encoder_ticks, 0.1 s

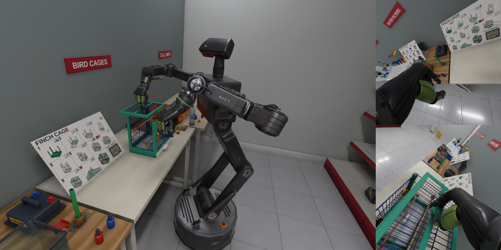R joints 103 53 -93 110 102 -58 -3, 456 -126 297, -1 -1 -100, 50 86 -1, 23, tips 16 27 124, 24 64 125, 6 66 125, -10 43 56, -22 42 51. L joints 76 97 -51 122 89 -77 26, 376 411 353, -1 0 -100, -100 1 1, 10, tips 15 -29 125, 15 -64 126, 6 -43 74, -9 -40 66, -22 -39 60. Torso joints 468. Base. Camera 461 1068 691, -22 -88 -41, -97 22 5
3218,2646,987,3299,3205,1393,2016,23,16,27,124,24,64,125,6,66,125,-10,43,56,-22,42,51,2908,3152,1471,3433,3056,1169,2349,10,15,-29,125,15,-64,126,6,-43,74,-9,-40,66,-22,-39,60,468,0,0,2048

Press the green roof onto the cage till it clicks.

3219,2646,988,3299,3207,1392,2015,8,18,54,115,22,51,121,6,52,119,-10,43,56,-21,42,51,2908,3153,1471,3433,3057,1170,2349,10,15,-28,125,15,-64,126,6,-43,74,-9,-40,66,-22,-39,60,468,0,0,2048
